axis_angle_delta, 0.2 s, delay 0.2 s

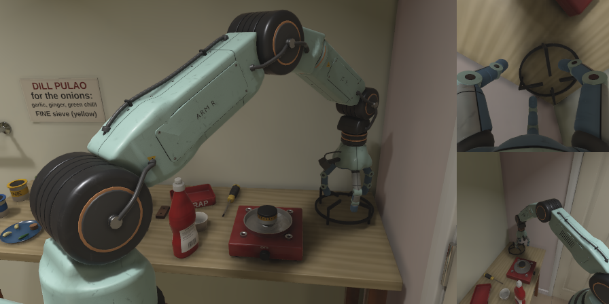R 538 -316 87, -1 1 -100, 96 27 -1, 92, tips 0 -54 147, 47 27 147, -47 27 147. Base. Camera -361 -308 598, 87 30 -40, 31 -95 -5

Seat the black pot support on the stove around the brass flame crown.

position: 0.4 -0.6 -0.5; rotation: -0.56 -0.46 -0.69 0.7; gripper: 9.2; thumb: 0.0 0.0 0.0; index: 0.0 -0.1 0.0; middle: 0.0 0.0 0.0
